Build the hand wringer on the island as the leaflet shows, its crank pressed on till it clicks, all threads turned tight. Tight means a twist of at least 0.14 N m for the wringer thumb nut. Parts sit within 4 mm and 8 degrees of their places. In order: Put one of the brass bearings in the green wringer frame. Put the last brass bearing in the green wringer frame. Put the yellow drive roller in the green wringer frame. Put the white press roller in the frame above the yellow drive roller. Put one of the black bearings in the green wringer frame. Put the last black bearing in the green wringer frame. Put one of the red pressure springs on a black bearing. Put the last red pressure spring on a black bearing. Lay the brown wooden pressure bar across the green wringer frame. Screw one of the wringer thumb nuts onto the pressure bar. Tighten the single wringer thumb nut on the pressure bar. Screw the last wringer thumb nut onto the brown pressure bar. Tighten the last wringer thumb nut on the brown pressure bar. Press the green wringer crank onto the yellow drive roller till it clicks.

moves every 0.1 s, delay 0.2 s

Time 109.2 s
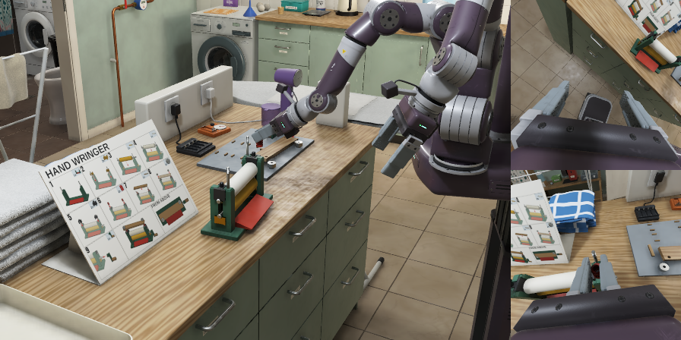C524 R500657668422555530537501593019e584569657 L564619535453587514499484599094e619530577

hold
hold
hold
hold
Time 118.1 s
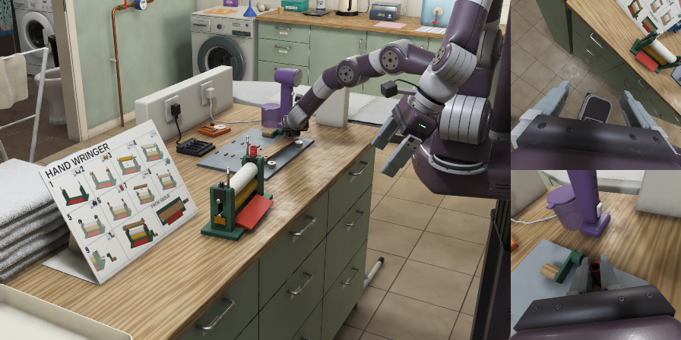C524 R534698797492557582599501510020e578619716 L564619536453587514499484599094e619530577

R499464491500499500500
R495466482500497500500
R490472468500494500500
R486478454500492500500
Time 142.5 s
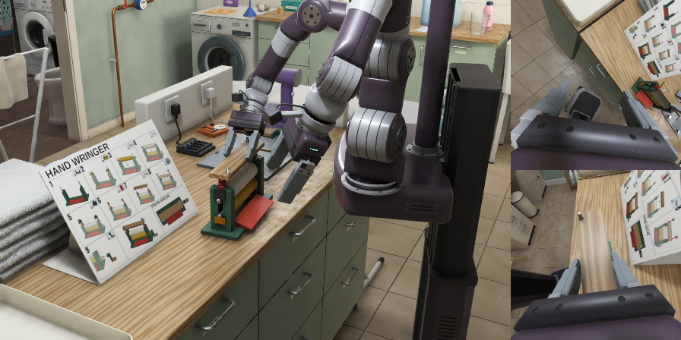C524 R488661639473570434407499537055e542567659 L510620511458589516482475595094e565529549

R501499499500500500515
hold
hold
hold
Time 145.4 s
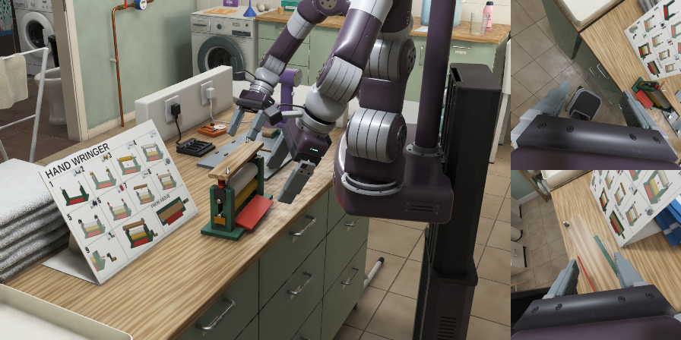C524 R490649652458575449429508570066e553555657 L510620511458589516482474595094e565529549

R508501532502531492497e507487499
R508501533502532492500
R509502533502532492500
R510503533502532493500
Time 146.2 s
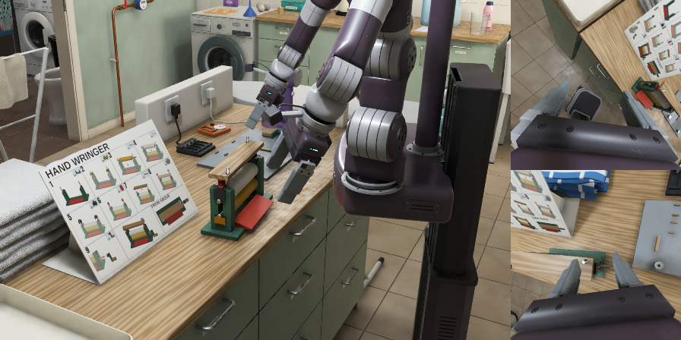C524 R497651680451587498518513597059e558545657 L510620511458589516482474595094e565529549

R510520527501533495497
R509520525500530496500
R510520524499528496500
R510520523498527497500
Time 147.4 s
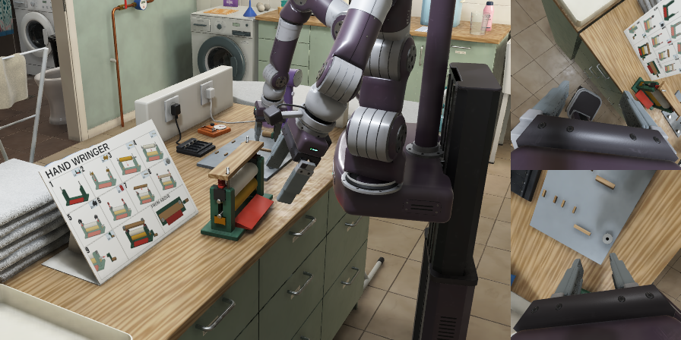C524 R509676712489596525598507516050e537557679 L510620511457589516482474595094e565529549

R507516515489501496500
R506515514488499496500
R505511510490498497497
R503506506495498498500
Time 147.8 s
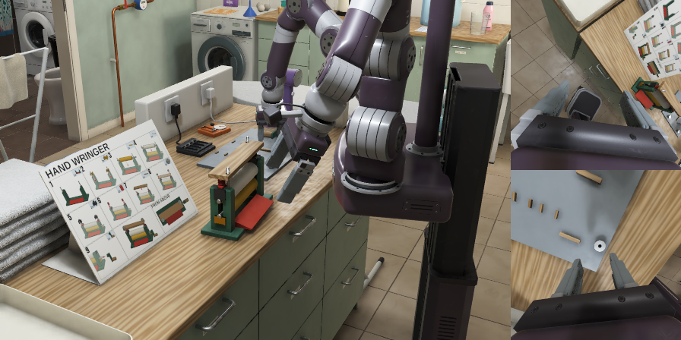C524 R512684719497599510600503509050e536565689 L510620511457589516482474595094e565529549

R502502502498499499500
hold
hold
hold
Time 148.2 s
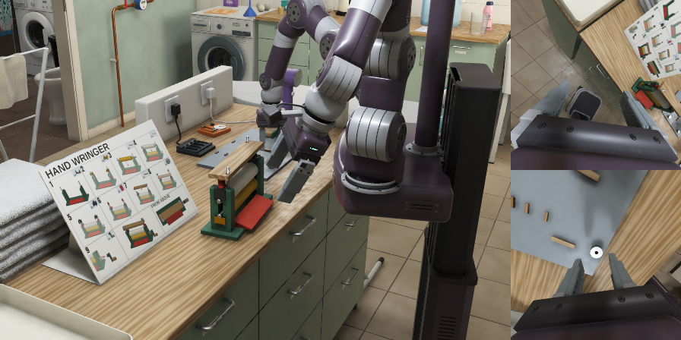C524 R514687723500600500599500511047e537571694 L510620511458589516482475595094e565529549

R500499499
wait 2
R501503499
R501508499
R501516499501501500500
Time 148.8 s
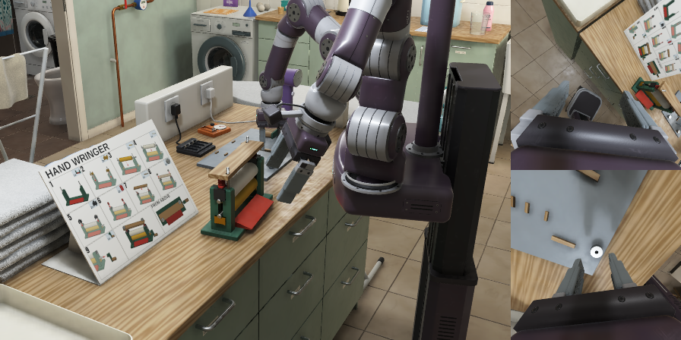C524 R514687723500600500599500511047e537571694 L510620511458589516482475595094e565529549

R501522499
R501525499501500501500
R500525499
R501520498
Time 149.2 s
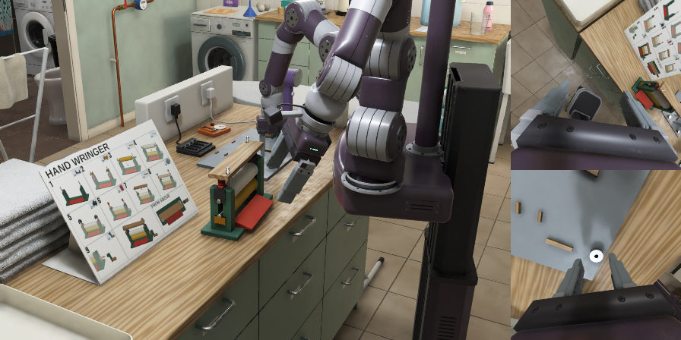C524 R514694722500600501599500510047e535576696 L510620511458589516482475595094e565529549

R501512499
R501505499
hold
hold
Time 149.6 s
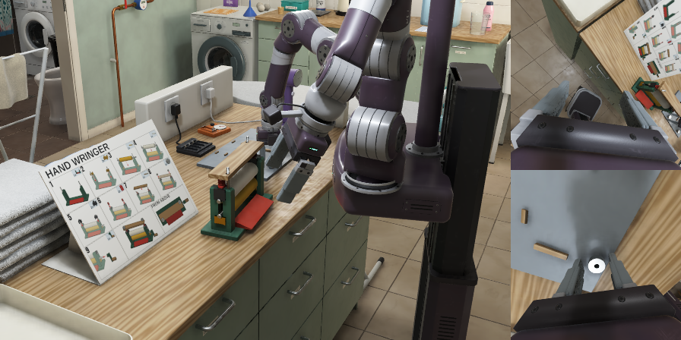C524 R514703722500600501599500510047e534583698 L510620511458589516482475595094e565529549

R500498499500500500460
R501499499500500500460
R501499500500500500462
hold
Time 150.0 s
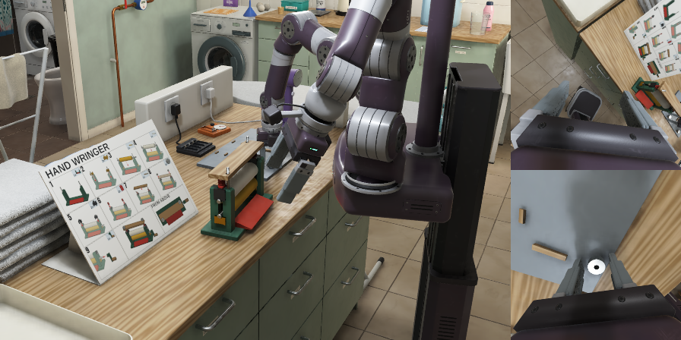C524 R514703722500600501599500510038e533583698 L510620511458589516482475595094e565529549

hold
hold
R500494499
R500488499
R501477499
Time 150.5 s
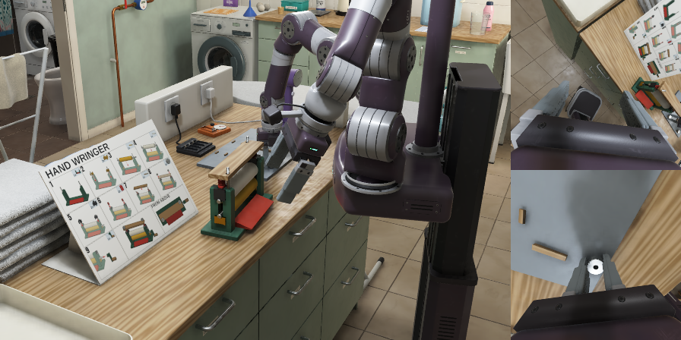C524 R514703722500600501599500510027e534584698 L510620511458589516482475595094e565529549

R501468499
R499463494500498500500
R496462488500495500500
R493462478499491500500
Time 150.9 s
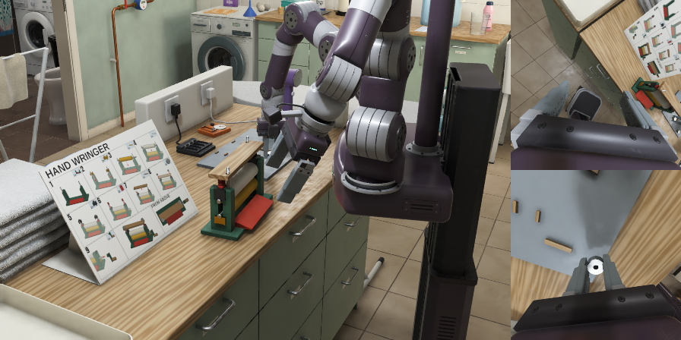C524 R514693722499600501599501511027e535576696 L510620511458589516482475595094e565529549

R489463468499487500500
R486463460499484499500
R485462456499483499500
R485462454499482500500
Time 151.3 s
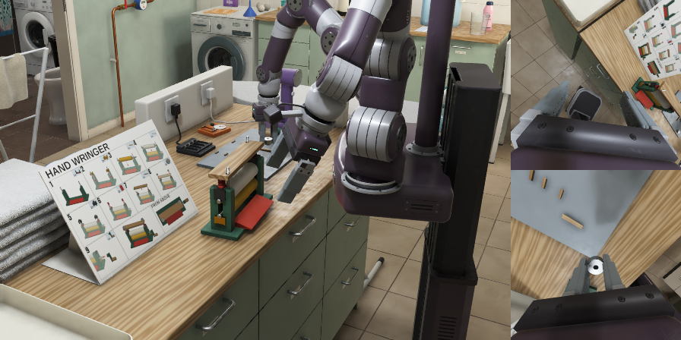C524 R510677711499600502597501526027e536562687 L510620511458589516482475595094e565529549

R484463454499482500500
R484465453498482500500
R484469452498482500500
R484476454498483500500
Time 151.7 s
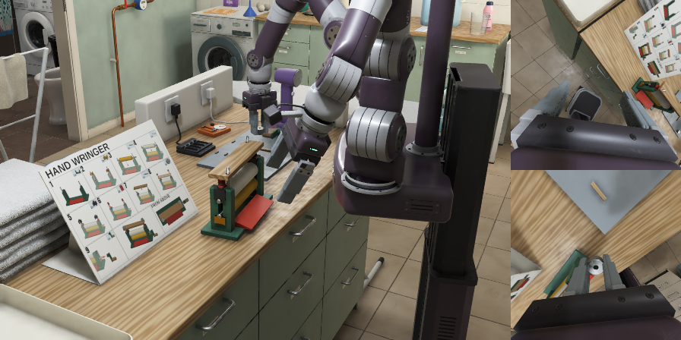C524 R503661692499600502587500550027e537549670 L510620511458589516482475595094e565529549

R485481458499485500500
R489488468499489500500
R494493480499493500500
R497497491
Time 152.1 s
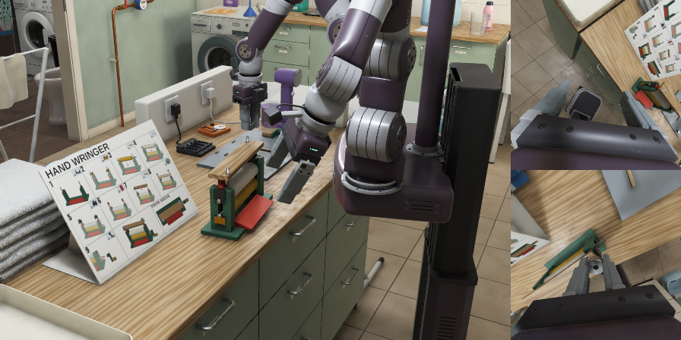C524 R496651673499600501572500569027e539543657 L510620511458589516482475595094e565529549

R500498497499499500500
R501499500
hold
hold
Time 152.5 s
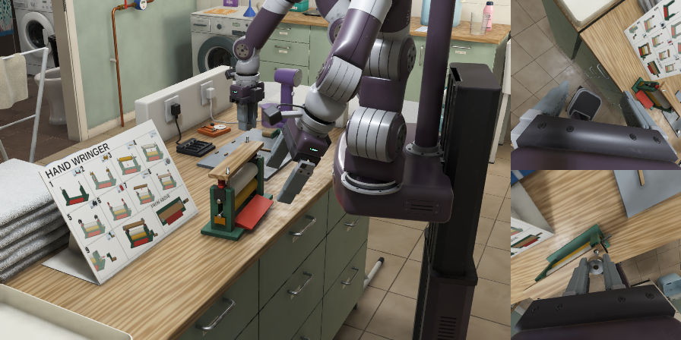C524 R495650670499600500569501572027e539542654 L510620511458589516482475595094e565529549

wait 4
R501500500
R501502500
R501503500
R500504501
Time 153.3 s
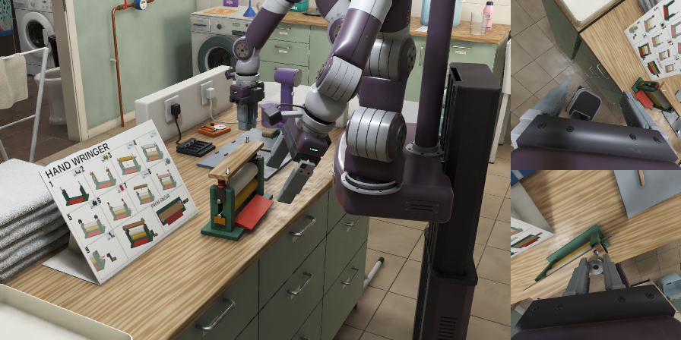C524 R495650670499600500569501572027e539542654 L510620511458589516482475595094e565529549

R500504501501500501500
R501505501
R501505501
R501504500
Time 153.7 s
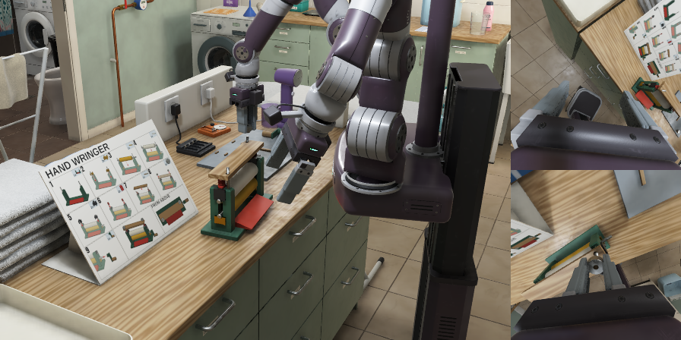C524 R494652670499600500569501572027e538543655 L510620511458589516482475595094e565529549

R501504500
R501505500
R501505500
R501504500
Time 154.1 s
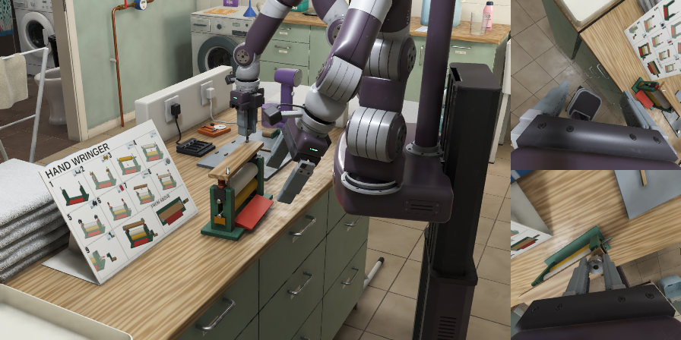C524 R494655670498600500569501572027e537544655 L510620511458589516482475595094e565529549

R501504500
R501505500
R501504500
R500503500
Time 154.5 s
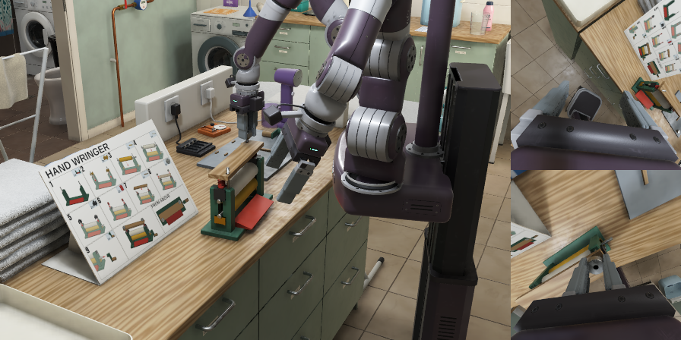C524 R494657670499600500569501572027e535545656 L510620511458589516482475595094e565529549

R500503500
R501499500
hold
hold
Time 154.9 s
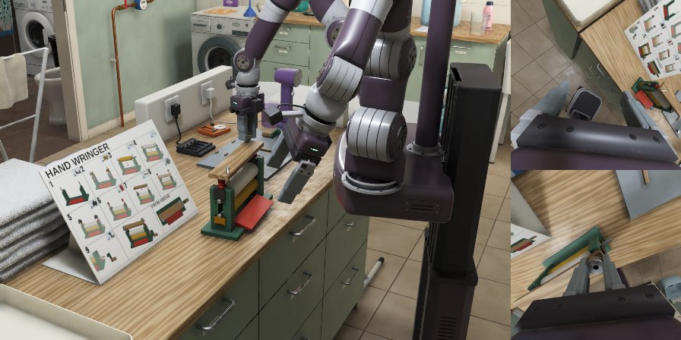C524 R494658670498600501570501572027e534546656 L511620511457589516482475595094e565529549

hold
hold
hold
hold
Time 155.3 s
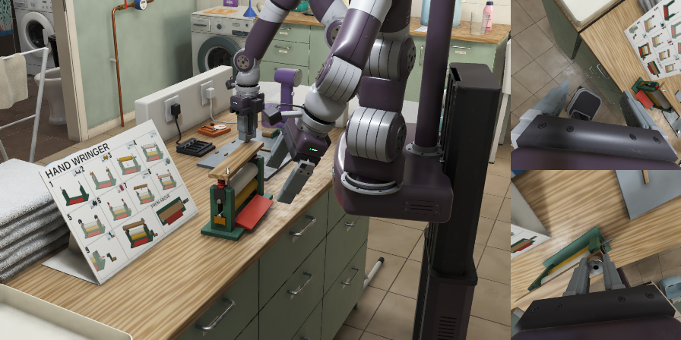C524 R494658670498600501570501572026e535546656 L510620511458589516482475595094e565529549

R500499499500511500500
R500499499500524500500
R500499499499539500500
R500499499499551500500
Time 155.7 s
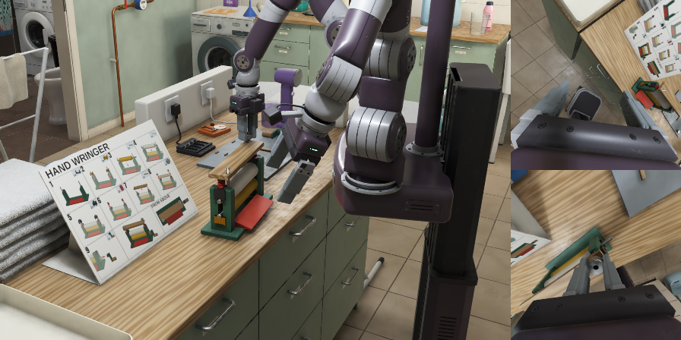C524 R494658670499600501578501563026e534546656 L510620511458589516482475595094e565529549

R500499499500557500500
R500499499500558500500
R500499499500557501500
R500499499500557501500
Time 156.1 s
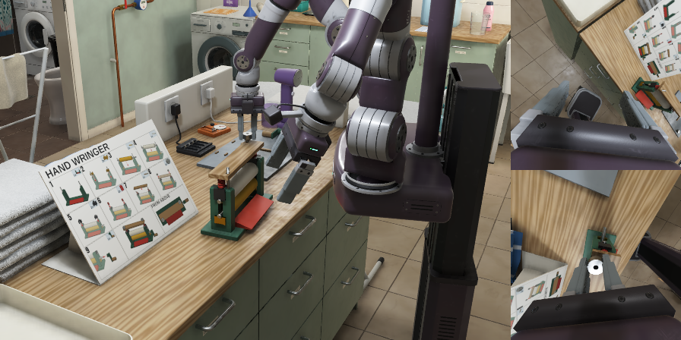C524 R494658670499600501600501492026e534546656 L510620511458589516482475595094e565529549

R500499499499557501500
R500499499499557501500
R500499499500558501500
R499499499500558500500
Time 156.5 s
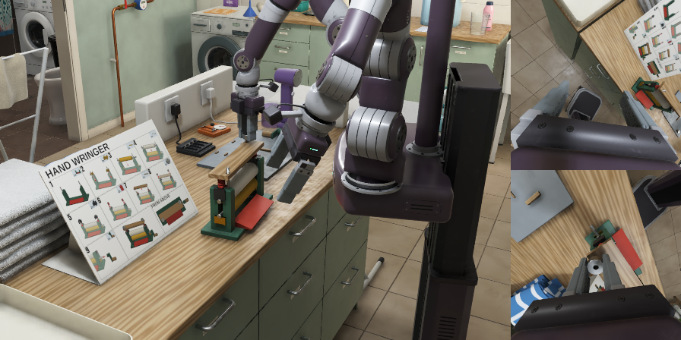C524 R494658670499600500559501419026e534546656 L510620511458589516482475595094e565529549

R499499499500558501500
R499499500500557501500
R499499500500557501500
R500499500500558501500
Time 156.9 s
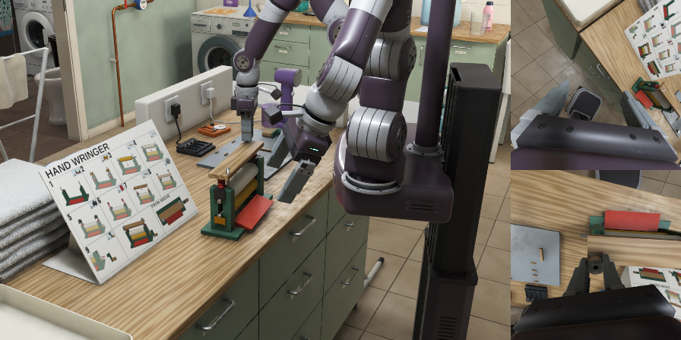C524 R495658670499600500476500403026e534546656 L510620511457589516482475595094e565529549

R500499500500558501500
R500499500500557501500
R500499500500557501500
R500499500500557501500
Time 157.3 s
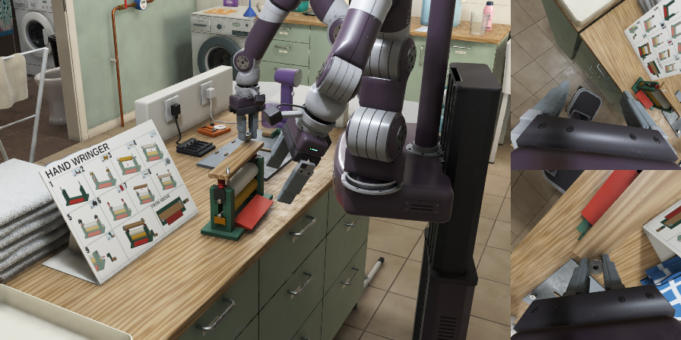C524 R494658670499600500411499455026e534546656 L510620511458589516482475595094e565529549

R500499500500557501500
R500499500500558501500
R500499500500557501500
R500499500500557500500
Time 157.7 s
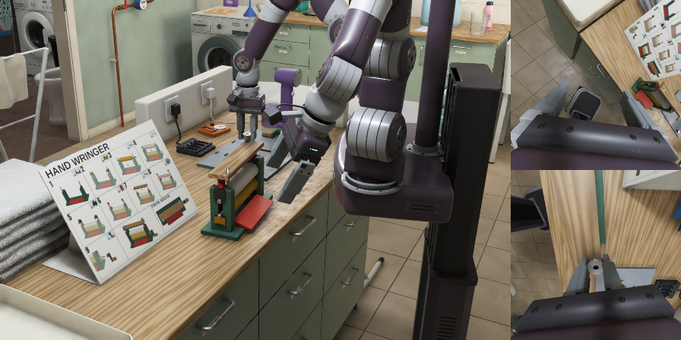C524 R494659670499600500408499539026e534546656 L510620511458589516482475595094e565529549

R500499500500557500500
R500499500500555501500
R500499500500545501500
R500499500500534500514
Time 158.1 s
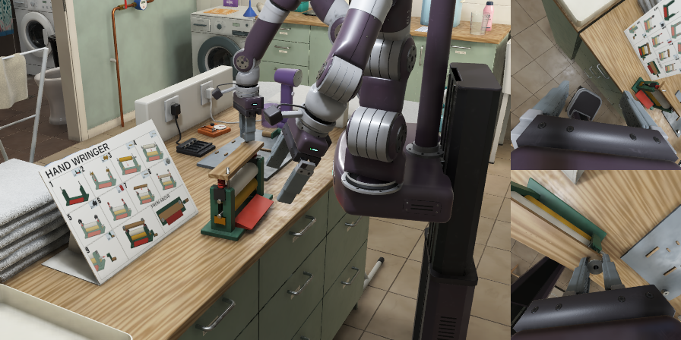C524 R494659670499600500469500595026e534546656 L510620511457589516482475595094e565529549

R500499500500519500500
R501500499
hold
R501499500500498500500
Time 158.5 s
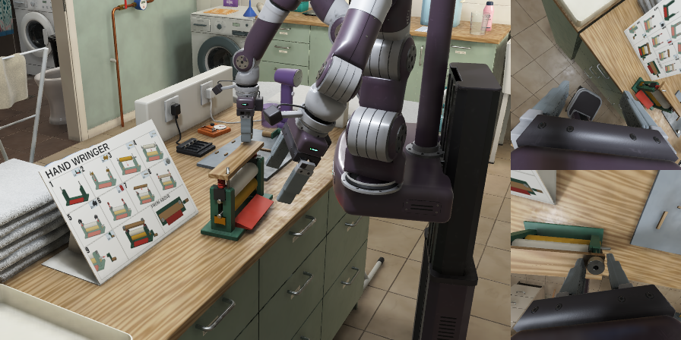C524 R494658670499600500510500599040e535546656 L510620511458589516482475595094e565529549

R501499500500488500500
R501500500500476500500
R501500500500462500500
R501499500500451501500
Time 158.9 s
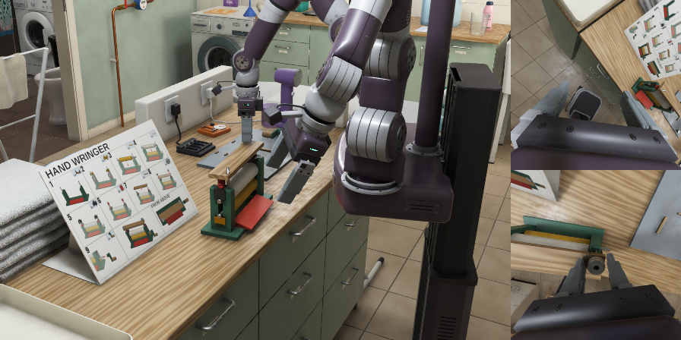C524 R494659670499600500498500600040e535546656 L510620511458589516482475595094e565529549

R501499500500447501500
R501499500501446500500
R501499500501445500500
R501499500500445500500
